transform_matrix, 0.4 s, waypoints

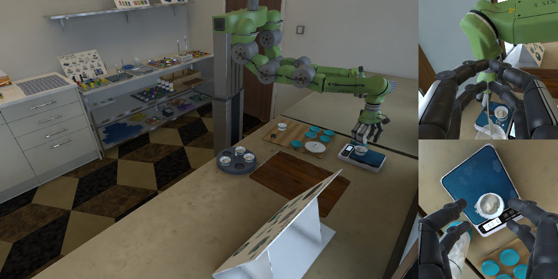R 727 -230 109, 9 -8 -99, -68 -73 0, 56, tips 19 -37 147, 18 36 147, -18 36 146, -18 -36 146. L 679 -108 293, 28 -96 3, -92 -28 -26, 0, tips 18 7 146, 18 -6 145, -18 -7 146, -18 7 146. Base. Camera 630 -1421 759, -46 71 -54, 85 52 -5
right matrix: 0.727 -0.681 0.088 0.727 -0.676 -0.733 -0.082 -0.230 0.120 0.000 -0.993 0.109; gripper: 0.056; thumb: 0.019 -0.037 0.147; index: 0.018 0.036 0.147; middle: -0.018 0.036 0.146; ring: -0.018 -0.036 0.146
left matrix: -0.260 -0.924 0.279 0.679 -0.048 -0.276 -0.960 -0.108 0.964 -0.263 0.027 0.293; gripper: 0.000; thumb: 0.018 0.007 0.146; index: 0.018 -0.006 0.145; middle: -0.018 -0.007 0.146; ring: -0.018 0.007 0.146
base: 0.000 0.000 0.000

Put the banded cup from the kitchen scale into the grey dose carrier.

right matrix: 0.781 -0.619 0.089 0.723 -0.614 -0.786 -0.075 -0.233 0.117 0.004 -0.993 0.057; gripper: 0.057
left matrix: -0.261 -0.924 0.279 0.679 -0.048 -0.276 -0.960 -0.108 0.964 -0.264 0.028 0.294; thumb: 0.018 0.006 0.145; index: 0.018 -0.003 0.144; middle: -0.018 -0.003 0.144; ring: -0.018 0.003 0.145
